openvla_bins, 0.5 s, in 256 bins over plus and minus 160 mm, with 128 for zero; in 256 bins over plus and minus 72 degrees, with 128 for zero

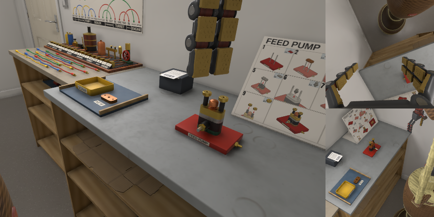R 79 -3 143, -6 89 45, -48 -42 77, 132. Camera 1194, 6 -89 -45

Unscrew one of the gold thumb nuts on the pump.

133 113 135 126 141 134 178
